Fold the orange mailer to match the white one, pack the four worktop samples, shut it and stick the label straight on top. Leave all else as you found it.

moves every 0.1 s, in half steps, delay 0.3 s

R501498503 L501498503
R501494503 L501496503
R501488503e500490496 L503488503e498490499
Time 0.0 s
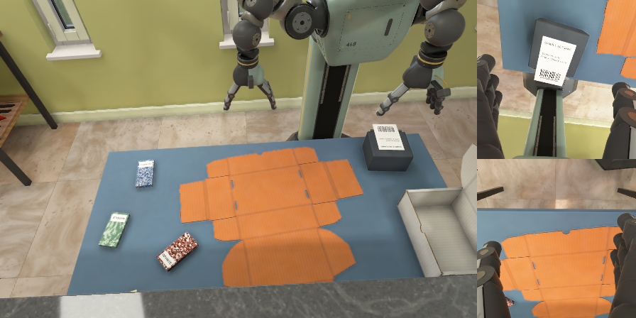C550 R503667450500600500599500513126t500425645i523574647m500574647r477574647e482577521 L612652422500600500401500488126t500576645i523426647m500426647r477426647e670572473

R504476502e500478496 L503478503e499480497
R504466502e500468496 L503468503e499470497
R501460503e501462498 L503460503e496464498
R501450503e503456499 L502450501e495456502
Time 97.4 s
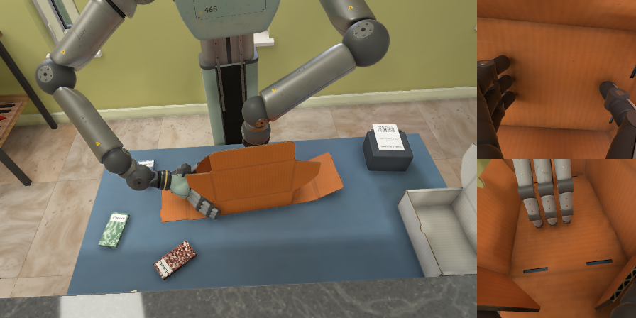C550 R476702395592539511510505401126t500398625i523603628m500598632r477595633e371624435 L505705400499600500599501515101t500560645i523442647m500442647r477442647e569598415

R507498499i500496503m500498501 Li500500499
R507498499 Lm500498500
R507498499498500499500
Lt500489501
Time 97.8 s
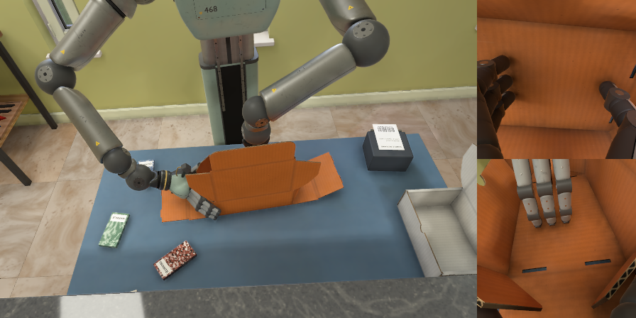C550 R476702395591539510509504401126t500400627i523599631m500595633r477594634e371624435 L505705400499600500599501515101t500560645i523442647m500442647r477442647e569598415

Rt500503502i500495503m500497502r500498501
hold
Rr500499501 Lm500498500r500502501
Rt500501501
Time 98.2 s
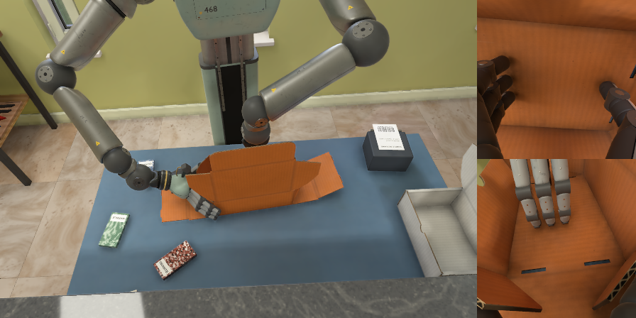C550 R477702395592539510509504400126t500399627i523599631m500595633r477594634e371624435 L505705400499600499599501515101t500560645i523442646m500442647r477442647e569598415

Rm500497502 Lt500489502
R507498499
hold
R506498496
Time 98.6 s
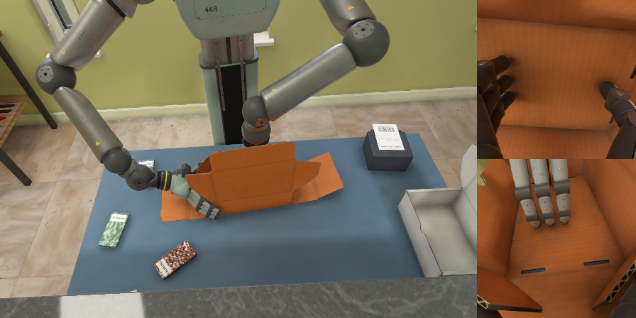C550 R477702394592539510509504400126t500400627i523596632m500593634r477593635e371624435 L505705400499600499599501515101t500560645i523442646m500442647r477442647e569598415

R507500494r500499500
R507500494
R505500493i500497502
Rt500502502r500500501
hold
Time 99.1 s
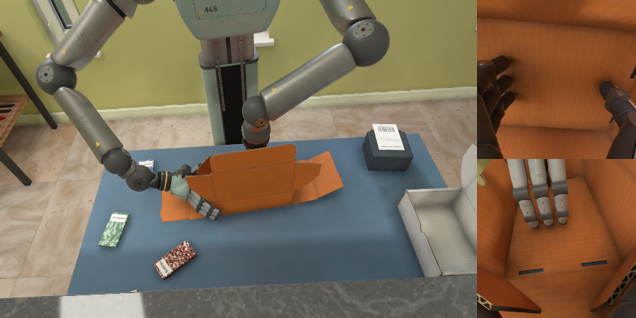C550 R477702394592539510509504400126t500400627i523596632m500593635r477592635e372624435 L505705400499600499599501515101t500560645i523442646m500442647r477442647e569598415

Rm500498501r500499501
Lm500499500
Rt500502502i500497502m500497501
Rt500503503i500496503m500497502r500498501
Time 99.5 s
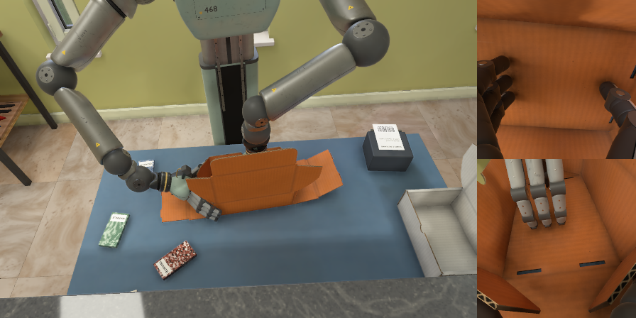C550 R477702393592539510509504400126t500400628i523596633m500592635r477592636e372624435 L505705400499600499599501515101t500560645i523442646m500442647r477442647e569598415

Rm500497502 Lt500489503
Rm500497502 Li500500501r500501501
Rt500503502i500496502m500496502
hold
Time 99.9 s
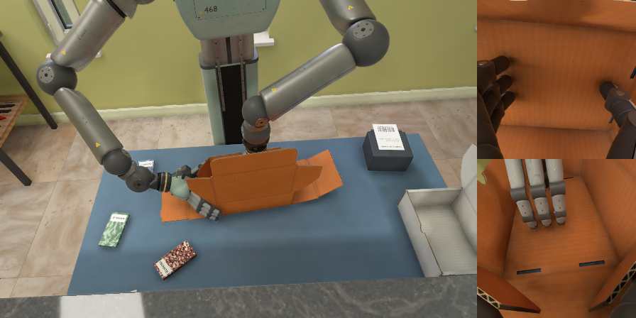C550 R477702393592539510509504400126t500401629i523595633m500590636r477590637e372624435 L505705400499600499599501515101t500560645i523442646m500442646r477442647e569598415

Rm500496502 Lt500489502
R506500501
R505500502t500501501i500499501m500498501
R503502508497496501500t500499500i500501500m500501500
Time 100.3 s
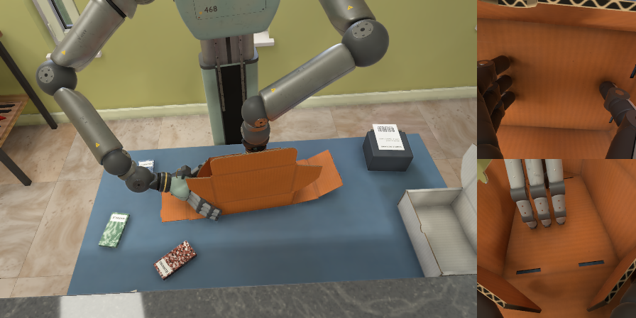C550 R477702393592539510509504400126t500402629i523593634m500589636r477589637e372624434 L505705400499600499599501515101t500560645i523442647m500441646r477442647e569598415

R501502512t500499499i500501499m500501499r500501499
R501502513498496499500t500499499i500501500m500501500
R497506512496492500500t500499499i500501500m500500499r500502499 Lt500489501m500501500
R490508507494486499500t500498498i500502499m500501500r500501499
